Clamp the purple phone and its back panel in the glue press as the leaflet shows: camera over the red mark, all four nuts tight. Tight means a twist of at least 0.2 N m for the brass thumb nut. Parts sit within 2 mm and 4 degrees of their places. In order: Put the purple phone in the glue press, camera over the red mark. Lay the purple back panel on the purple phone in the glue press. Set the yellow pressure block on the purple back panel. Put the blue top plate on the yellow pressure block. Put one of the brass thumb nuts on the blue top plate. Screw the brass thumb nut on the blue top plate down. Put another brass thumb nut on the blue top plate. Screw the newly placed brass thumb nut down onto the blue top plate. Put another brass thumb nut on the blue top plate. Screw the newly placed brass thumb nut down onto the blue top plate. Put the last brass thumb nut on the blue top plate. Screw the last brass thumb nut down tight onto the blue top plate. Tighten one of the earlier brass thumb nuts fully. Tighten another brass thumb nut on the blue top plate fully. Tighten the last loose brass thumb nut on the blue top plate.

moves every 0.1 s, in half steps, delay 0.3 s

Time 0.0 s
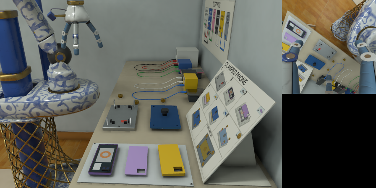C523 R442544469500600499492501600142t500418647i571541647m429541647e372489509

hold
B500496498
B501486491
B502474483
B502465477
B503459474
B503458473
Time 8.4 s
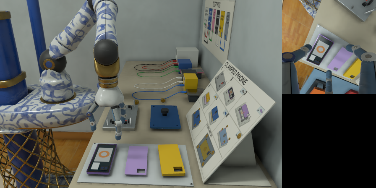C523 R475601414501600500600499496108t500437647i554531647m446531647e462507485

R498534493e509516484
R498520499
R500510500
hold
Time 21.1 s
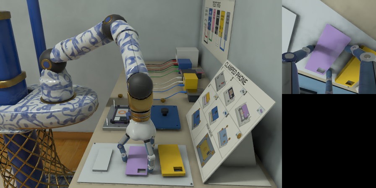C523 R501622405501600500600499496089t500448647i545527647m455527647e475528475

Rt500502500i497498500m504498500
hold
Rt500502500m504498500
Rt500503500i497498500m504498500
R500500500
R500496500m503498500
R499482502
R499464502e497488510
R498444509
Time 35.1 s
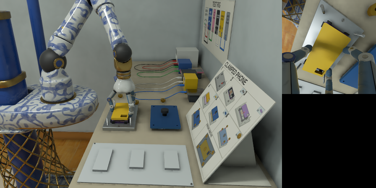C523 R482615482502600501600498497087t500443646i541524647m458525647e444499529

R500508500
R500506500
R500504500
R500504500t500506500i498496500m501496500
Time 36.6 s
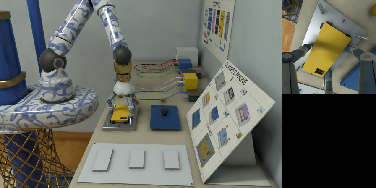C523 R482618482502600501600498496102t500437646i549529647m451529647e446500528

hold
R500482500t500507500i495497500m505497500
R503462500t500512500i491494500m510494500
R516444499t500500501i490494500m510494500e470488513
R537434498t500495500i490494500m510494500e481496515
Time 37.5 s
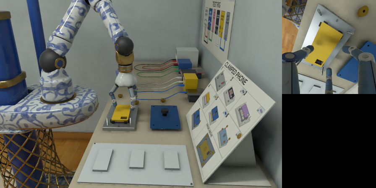C523 R488605482502600501600498496082t500443647i540523647m461522647e443499530

R597500491t500504500i499499500m501499500e562548484
R586502493t500508500i498499500m502499500e552542482
R568508494501500498500t500511500e542534481
R549514495t500512500e534530485
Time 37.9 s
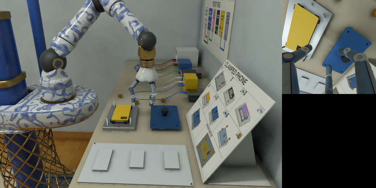C523 R511603480500600501600500496067t500445647i530517646m470517646e458510529

R528514496t500512500
R508512499t500512500
R501508498t500502500i496498499m504498499
Rt500503499i492496498m508496498
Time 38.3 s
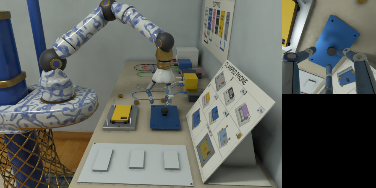C523 R525605479500600501600500496056t500457647i528516647m472516647e466516526

R502502501t500503500i500501500m499500500
Rt500505500i498499500m502499500
Rt500501500i504502501m496502501
Rt500501500
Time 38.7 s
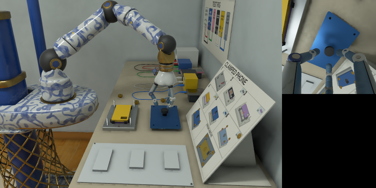C523 R525607478501600501600499495044t500464646i524514645m477514645e466517526

hold
hold
R499512502
R499524504
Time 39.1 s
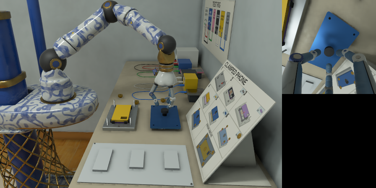C523 R525607479501600501600499496047t500468646i527516646m473515646e466517526

R499530504
R499528502498498499500
R500520500
R500512500
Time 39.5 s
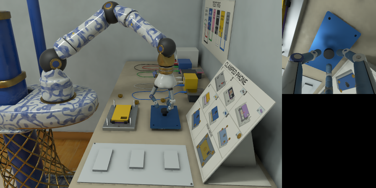C523 R525611480501600501600499496047t500468646i527516646m473515646e467518526

hold
R500502500
R500500500t500502500i498499500m502499500
Rt500508500i493496500m507496500
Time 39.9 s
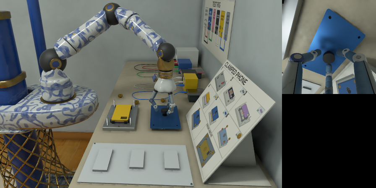C523 R525614479501600501600499497047t500468646i527516646m473515646e468519526

Rt500511500i490494500m510494500
Rt500511500i491494500m510495500
Rt500503499i495497498m505497498
Rt500507497i491495495m510494495
Rt500510495i487492492m514492492
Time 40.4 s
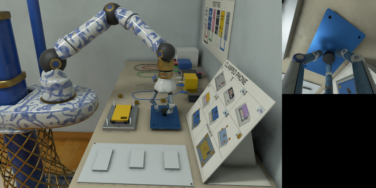C523 R525614479501600501600499496032t500476647i520512647m479512647e468519526

Rt500510495
Rm514492493
hold
hold
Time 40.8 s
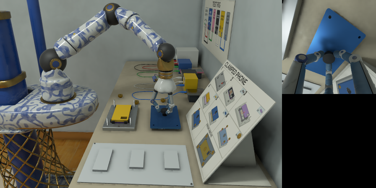C523 R525615479501600500600499496029t500477646i519511646m480511646e468519526

hold
hold
R498496499
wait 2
Ri488494494m513493493
Rt500510496i487494494m514492493
R500492500t500513494i484492492m516490491
R500476500t500514494i482491491m518489490
R497454500
R480432503e471468508
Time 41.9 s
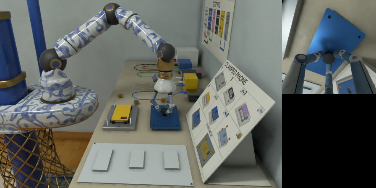C523 R525615479501600501600499496029t500477646i519511646m481511646e468519526

R459420504
R428442506
R402474506
R391490508e431452515
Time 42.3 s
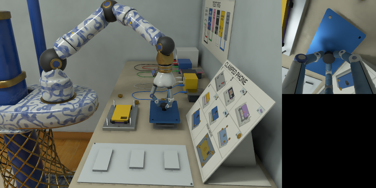C523 R521601480502600500600498496028t500477646i519511646m480511646e461512528

R390494507
R394496507
R398498505e432462501
R415504506
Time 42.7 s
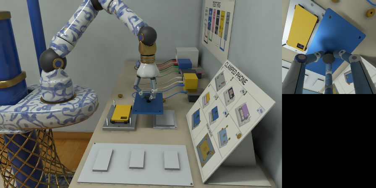C523 R502598480502600501600498496028t500477646i518511646m480511646e445500530

R435510506
R460514503
R484512501
R497506500
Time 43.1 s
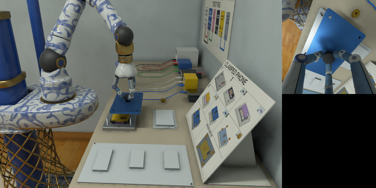C523 R482600481502600501600498496028t500477646i518511646m480510646e432493529

R498502499
hold
hold
hold
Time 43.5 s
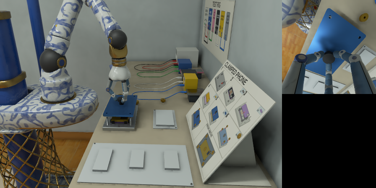C523 R478602481502600501600499496028t500477646i518511646m480510646e432493529

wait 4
R500498500
hold
hold
hold
R500498500
R500500500500498500500
R500500500
R500500500
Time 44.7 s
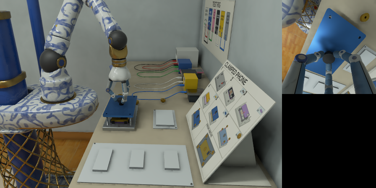C523 R478603481501600501600499496028t500477646i518511646m480510646e432493529

R500502500
R500506500
R500508500
R500508500
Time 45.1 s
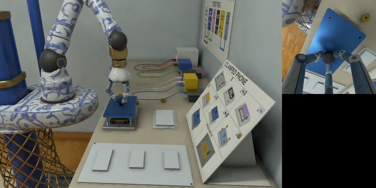C523 R478604482501600501600499497028t500477646i518511646m480511646e433493529

R498508499
R498508499
R500506500
R500506500i484490491m519490489
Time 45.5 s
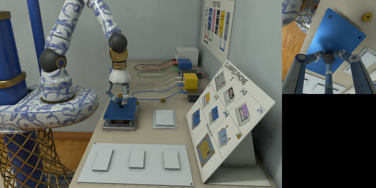C523 R478606482501600501600499497028t500477646i518511646m480510646e435493528

R500508500
R500506500
R500502500
R500502500t500509496i490494495m512494494
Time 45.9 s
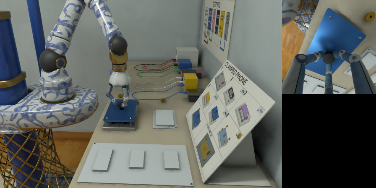C523 R478609482501600501600499497028t500477646i519510646m481511646e437494528

Rt500502499i498499499m502499499
Rt500499500i501500500m499500500
Rt500498500i501501500m499501500
Rt500498500i501501500m499501500
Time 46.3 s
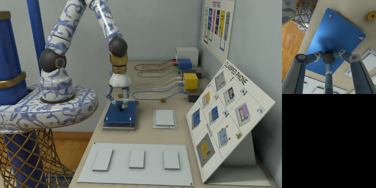C523 R478610482501600501600499497032t500476646i520511646m479511646e437494527

Rt500498500i502501500m498501500
Rt500498500i502501500m498501500
Ri503501500m498501500
Rt500498500i503502500m498501500
Rm498501500
hold
Rt500499501
hold
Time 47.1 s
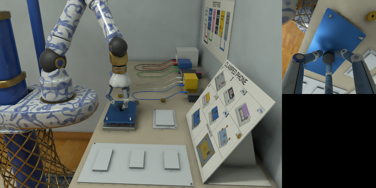C523 R478610482501600501600499497040t500472646i525514646m475514646e437494527

Rm500501500
Ri500501501
R500492500
R500474500e481496508
R516464505498494499500t500501499i499499499
R558472516498482496500t500506498i494496497m505497498
R595486527498474493500t500501500i499499500m500500501
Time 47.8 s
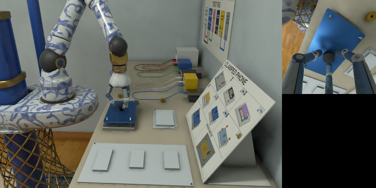C523 R478607482502600501600498497042t500471647i525515647m475515646e435494528

R616498533496470492500t500505499i494496498m506496498e546530515
R623504536494468491500t500510497i488493495m512493495e555540520
R628506537496466489500t500499501i502501501m499500501e558542514
R628506537496466489500e557544508
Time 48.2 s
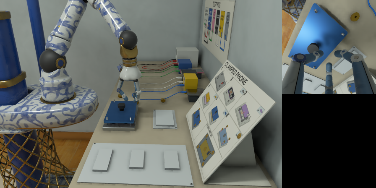C523 R496603487505600499599495515036t500474646i522513646m477513646e440497531

R628508537496466489500t500493502e558546504
R628510537493466490500e558552499
R630512531493466490500m499501500e559556495
R629516522494470491500e565566487
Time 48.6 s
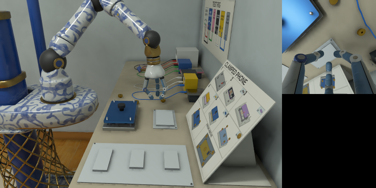C523 R524605496512599497591490540036t500474647i522513646m478513647e453508534

R630522514496478492500e572578474
R626526506498486493500e573586460
R615528497e570592445
R599530492e561594436
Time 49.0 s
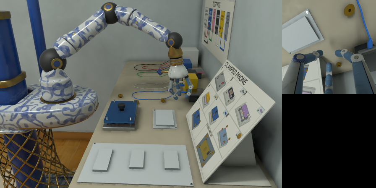C523 R552608502517598495580489559038t500473646i523513647m477513647e468524531

R579528492
R556524495
R530520497
R514514498502500497500
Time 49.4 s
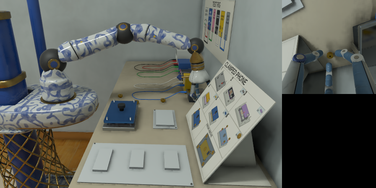C523 R574614501518598494579489561038t500473646i523513647m477514647e483545517

R506506499
R503502500
hold
R501500498
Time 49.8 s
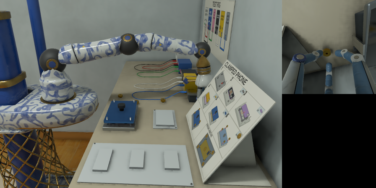C523 R578617501519598495579488561038t500473646i523513647m477514647e485551512

hold
R500500500
hold
hold
R495506496501504498500
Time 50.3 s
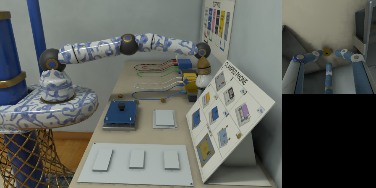C523 R578617501520598495579487561038t500473646i523513647m477514647e485551512

R490514493503508500500
R494516495503510500500
R498518496500508500500t500502500i498499500m502499500
R500514500500506500500t500508500i493496500m507496500
R500508500500504500500t500512500i490494500m510494500
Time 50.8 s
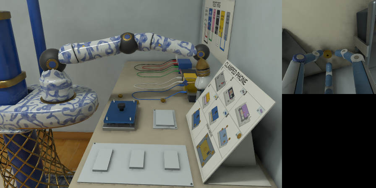C523 R577619500520598496581486556038t500473646i523513647m477514647e485550513

Rt500511500i490494500m510494500
Rt500502499i496498498m504497498
Rt500504497i493496496m507495495
R500502500t500505496i492496495m509494494
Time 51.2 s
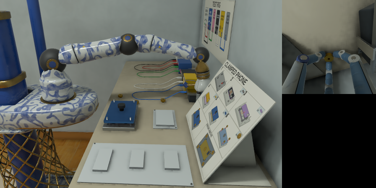C523 R577621500520598495583486554022t500482647i517509647m483510648e485551514

Rt500504498i495497497m507497497
Rt500504498i495498497m506497497
R500496500
R497478500
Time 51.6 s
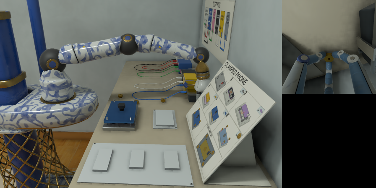C523 R577622500520598495583486554021t500482646i516509646m484509646e485551514

R489458502
R457446507
R422442511
R393452512t500505498i494497497m507495497e427390580
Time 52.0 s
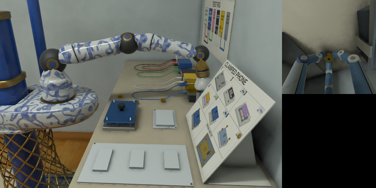C523 R576617500520598495583486554021t500482646i516509646m484509646e484547515

R383468512499494502500t500506497i492496496m508495496e421402568
R387478510494462501500t500507497i491496496m509494495
R394484505492424501500
R400488502490406503500
